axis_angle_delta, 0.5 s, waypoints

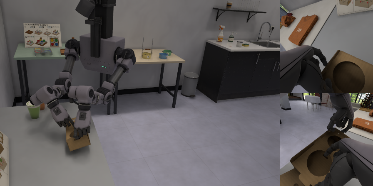R 568 101 96, -40 20 -89, 57 82 -7, 51, tips 15 2 125, 25 91 126, 5 44 74, -11 40 66, -27 37 60. L 653 230 118, -23 1 -97, -95 -22 22, 19, tips 16 -25 108, 23 -74 112, 5 -44 74, -11 -40 66, -27 -37 60. Base. Camera 1541 804 855, -87 -27 -42, -33 94 9

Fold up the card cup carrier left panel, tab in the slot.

right position: 0.5 0.4 0.5; rotation: 0.35 -0.74 -0.57 1.5; gripper: 6.4; thumb: 0.0 0.0 0.0; index: 0.3 2.6 -0.8; middle: 0.0 0.0 0.0; ring: 0.0 0.0 0.0; little: 0.0 0.0 0.0
left position: -0.3 -0.4 -0.4; rotation: -0.13 0.56 -0.82 1.6; gripper: 0.0; thumb: 0.0 0.0 0.1; index: -0.2 2.1 -1.0; middle: 0.0 0.0 0.0; ring: 0.0 0.0 -0.1; little: 0.0 0.0 -0.1
base: 0.0 0.0 0.0
